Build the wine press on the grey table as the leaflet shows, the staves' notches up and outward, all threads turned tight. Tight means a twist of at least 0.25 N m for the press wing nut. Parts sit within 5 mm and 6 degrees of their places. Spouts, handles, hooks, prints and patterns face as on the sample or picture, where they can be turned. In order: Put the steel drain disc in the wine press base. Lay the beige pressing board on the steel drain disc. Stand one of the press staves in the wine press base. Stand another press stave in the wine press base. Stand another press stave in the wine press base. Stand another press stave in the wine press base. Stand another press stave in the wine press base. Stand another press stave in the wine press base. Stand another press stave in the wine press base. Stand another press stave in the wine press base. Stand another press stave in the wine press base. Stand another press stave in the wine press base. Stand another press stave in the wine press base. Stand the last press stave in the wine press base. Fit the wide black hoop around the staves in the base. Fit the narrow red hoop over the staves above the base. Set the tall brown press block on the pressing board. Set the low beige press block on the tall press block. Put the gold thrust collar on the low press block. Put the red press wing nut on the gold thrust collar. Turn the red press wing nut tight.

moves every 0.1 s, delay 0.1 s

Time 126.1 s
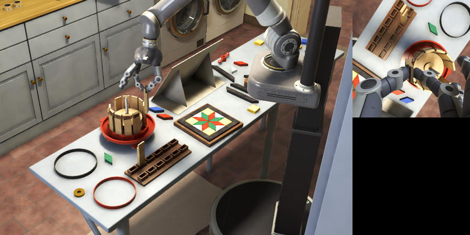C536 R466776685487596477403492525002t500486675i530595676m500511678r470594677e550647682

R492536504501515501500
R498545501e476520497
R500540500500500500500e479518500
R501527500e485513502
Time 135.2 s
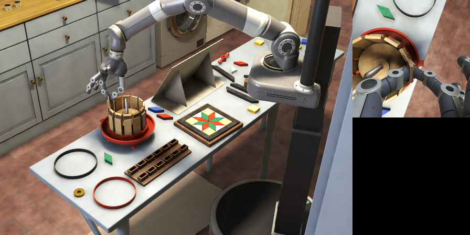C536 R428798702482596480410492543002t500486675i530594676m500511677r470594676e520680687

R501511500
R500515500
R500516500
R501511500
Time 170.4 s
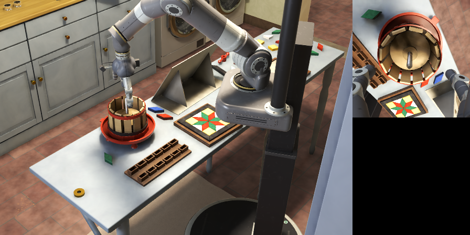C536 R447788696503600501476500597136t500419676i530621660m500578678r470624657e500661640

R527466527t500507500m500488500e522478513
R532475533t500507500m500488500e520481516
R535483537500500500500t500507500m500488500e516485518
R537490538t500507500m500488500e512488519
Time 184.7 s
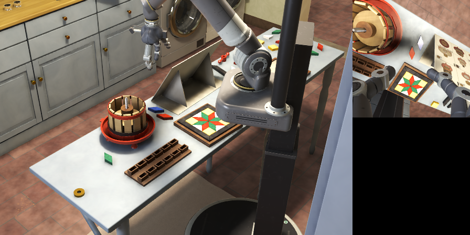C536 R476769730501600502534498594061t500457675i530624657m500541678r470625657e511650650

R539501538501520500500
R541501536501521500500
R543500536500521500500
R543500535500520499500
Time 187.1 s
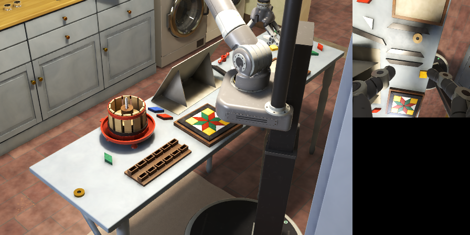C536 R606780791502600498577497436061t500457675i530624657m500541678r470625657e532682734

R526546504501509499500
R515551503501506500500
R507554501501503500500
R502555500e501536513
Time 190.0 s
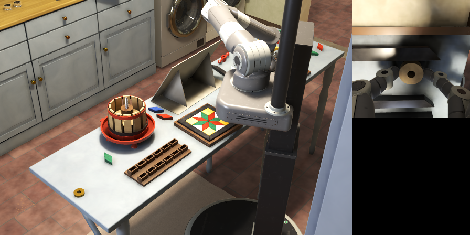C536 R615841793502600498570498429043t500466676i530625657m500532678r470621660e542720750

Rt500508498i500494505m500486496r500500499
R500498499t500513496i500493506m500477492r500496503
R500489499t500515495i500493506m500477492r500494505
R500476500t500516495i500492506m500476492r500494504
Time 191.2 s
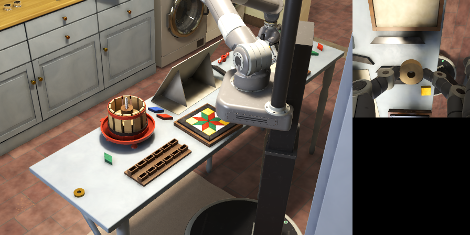C536 R613799792502600499571498429039t500468675i530602673m500530677r470602673e536695742

R474456496499494500500i500495502r500496502
R466462494499493500500i500495502
R458469493499491500500
R452477492499489501500e472481470
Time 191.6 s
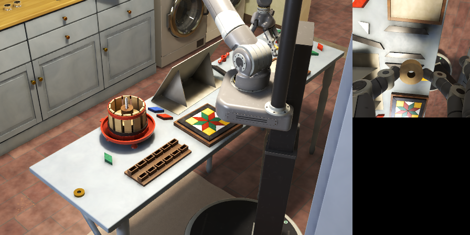C536 R601780790503600499577497436039t500468675i530596675m500530677r470598675e528682732

R449485491500489501500
R448491490500489500500
R449494489499488500500
R449496488499488500500
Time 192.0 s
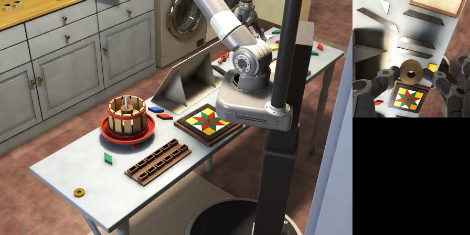C536 R578774786503600500587497450039t500468675i530595676m500530677r470598675e516674718

R449496487499488501500
R448496486499488501500
R449496485500488500500r500498500
R450496483500488500500e483495466
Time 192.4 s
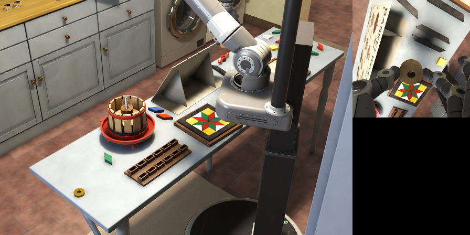C536 R555772780503600499594497467039t500468675i530595676m500530677r470598675e506670703

R450496482499488501500e485496466
R451497480499488501500r500499501e489495466
R452496479500488500500
R453495478500488500500
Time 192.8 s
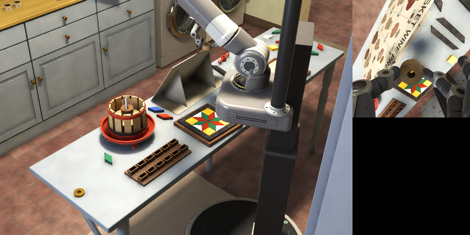C536 R533771772503600500599497486039t500468675i530595676m500530677r470596676e499667687

R453496476499488501500
R454497474499488501500
R456496472499488500500
R456496471500488500500
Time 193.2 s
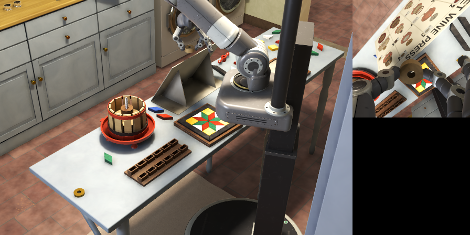C536 R513769760503600500600497504039t500468675i530595676m500530677r470595677e497665671

R457496470500488500500
R458496468499488501500
R459496467499488501500
R460496466499488500500
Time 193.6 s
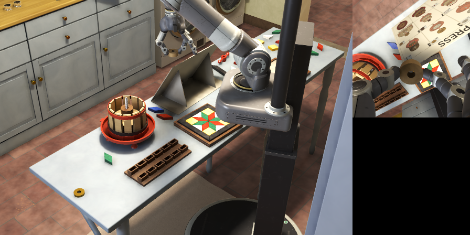C536 R494767746503600501597497523039t500468675i530595676m500530677r470595677e497663656

R461496464500488500500
R462496463500488501500e505499470
R463496462499489501500
R464497462499489500500
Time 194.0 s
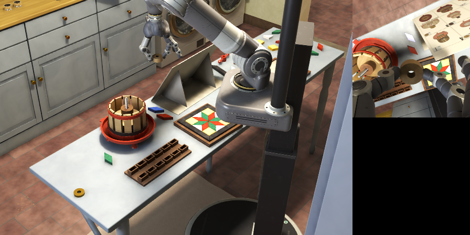C536 R476765730502600502592497540039t500468675i530595676m500530677r470595677e499662642

R465498462500488500500
R465499461500488500500
R466503460499489500500
R466509461499489500500
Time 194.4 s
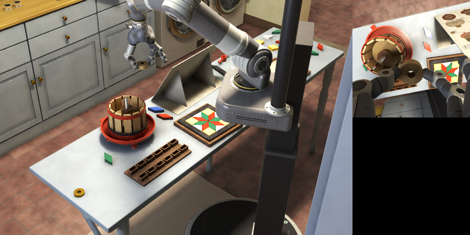C536 R461765713503600502583497556039t500468675i530595676m500530677r470595677e502662630

R469518464499489501500
R473527467500491501500
R480537475500493500500
R487542484500495501500e485523492
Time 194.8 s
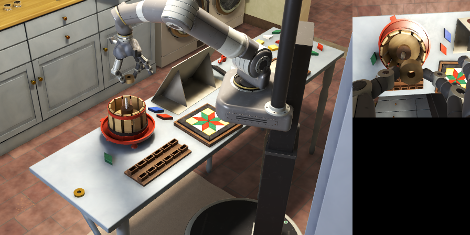C536 R448774697502600502574497568039t500468675i530595676m500530677r470595677e501667623

R494535493
R499524499
R500512501
hold
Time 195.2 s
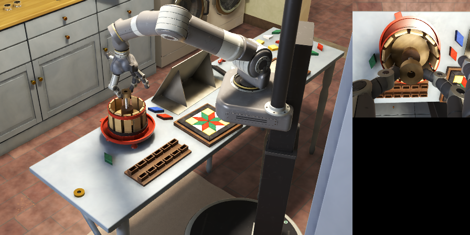C536 R445788694502600502572497570039t500468675i530595676m500530677r470595677e495675621

R500500500500500500500
hold
R501501500
R501505500499500500500
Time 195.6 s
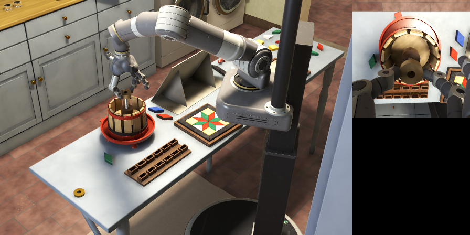C536 R445788694502600502572497570039t500468675i530595676m500530677r470595677e495675621

R500510500
R500514500
R500516500
R501521500
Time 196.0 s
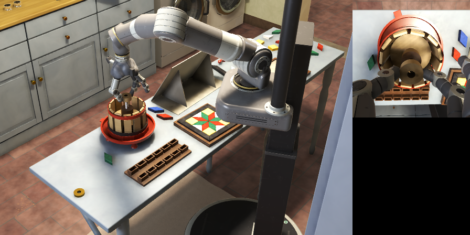C536 R445793694502600501571498570039t500468675i530595676m500530677r470595677e494677622

R500525500
R500521500
R500513500
R500505500500500500500
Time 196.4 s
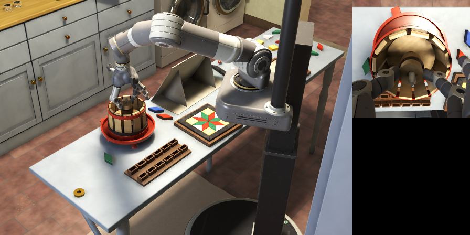C536 R445803694502600501571498570039t500468675i530595676m500530677r470595677e490682622

hold
hold
R501500500
Rt500512497m500482495
Rt500504499m500494499
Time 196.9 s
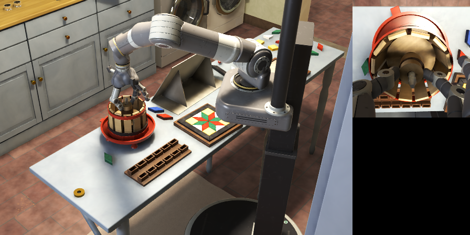C536 R445803694502600501571498570039t500468675i530595676m500530677r470595677e490683623

R500501500t500499500m500501500
Rt500498500m500502500
R500499500t500497500m500503500
R500494500t500495500m500503500
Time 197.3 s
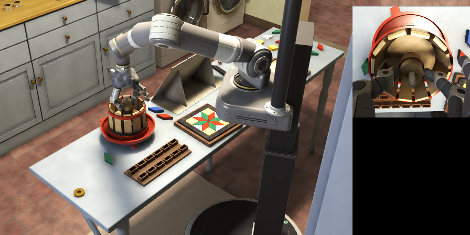C536 R445804694502600501571498570042t500467676i530595676m500532678r470595677e490683623

R500489500t500494500i500514493m500505500r500515492
R500488500t500496500i500520489m500504500r500517491
R500490501i500520488r500517490
R500494501i500515489r500514490
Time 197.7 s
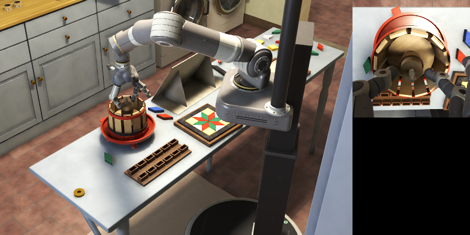C536 R445800694502600501571498570052t500462676i530606671m500536678r470606671e491681622

Ri500511491r500511492
Rr500511491
hold
Rt500499500i500502498
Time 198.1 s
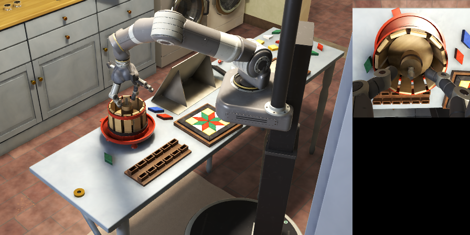C536 R445798694502600501571498570053t500461676i530622659m500537678r470620661e492680622

Rt500491503m500508502
Rt500474506i500501499m500525505
Rt500458503m500536503
Rt500455498m500544498
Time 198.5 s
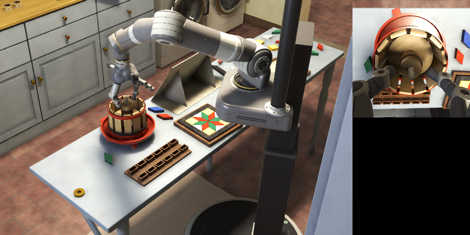C536 R445798694502600501571498570070t500453678i530624657m500546681r470624657e492680622

Rt500470496m500531495
Rt500484496
Rt500490497m500506498
hold
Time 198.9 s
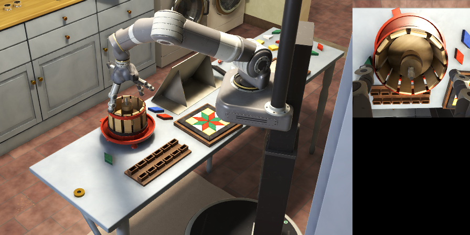C536 R445798694502600501571498570152t500412678i530624657m500588679r470624657e492680622

R500498500t500501499m500496500
R499488499500499500500t500512500m500488500
R498476496500498500500e510489495
R494466486500493500500t500509498m500490499e516483491
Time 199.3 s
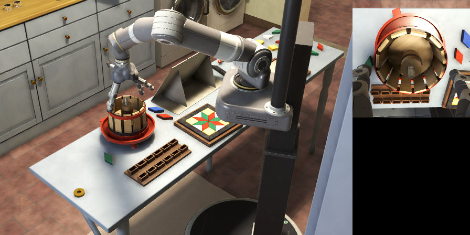C536 R445796694502600501571498570149t500412677i530624657m500585679r470624657e493679622

R489465474500486500500t500507499m500489500e520480489
R483480462500480500500t500507499m500489500e517486487
R480499455500476500500t500507500m500488500e511496486
R479514453500475500500t500507500m500489500
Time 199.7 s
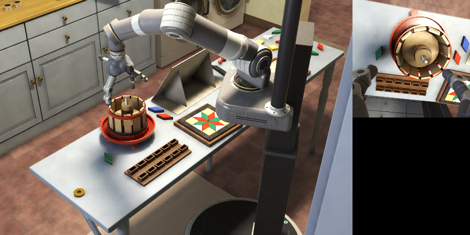C536 R441784683501600501556498583124t500423676i530624657m500571678r470624657e500672617

R480521453500476500500t500507500m500488500
R481524455499476500500t500508500m500488500
R481525456499476500500t500508500m500488500
R480525457499477501500t500509499m500488497
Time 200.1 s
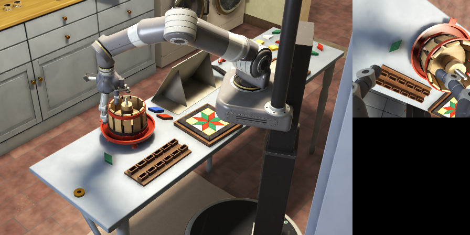C536 R432792663501600502521498598103t500431676i530624657m500557678r470624657e501675612

R480526456500478501500t500509500m500488492
R481526456500477501500t500510500m500488487e495520488
R481526456499477500500t500510500m500495493
R481525457499477501500t500510500m500496493
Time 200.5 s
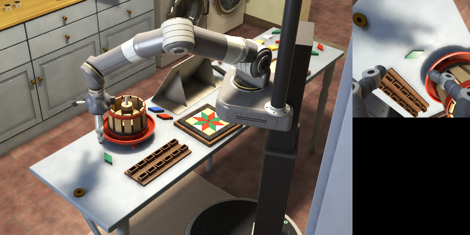C536 R423803643501600502485498599077t500440676i530624657m500540671r470624657e499682607

R481525457499477501500t500509498m500497494
R481525457499477501500t500512491
R480526457499478501500t500512487
R481528458500478501500t500511487
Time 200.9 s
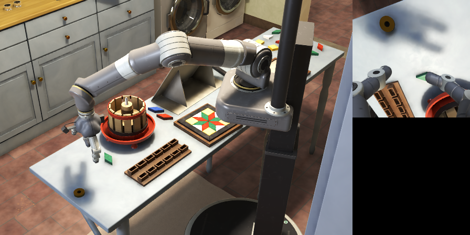C536 R414815623500600501451499587060t500452674i530624657m500535662r470624657e495692605

R482530460500478501500t500506498i500498502m500495498r500499501e490535495
R484533463499480500500t500497503i500501500m500500499r500500499e490538498
R486535469499484500500t500499498m500501500e489539502
R490531481499490501500t500502496i500500499m500499500r500500499e493530503
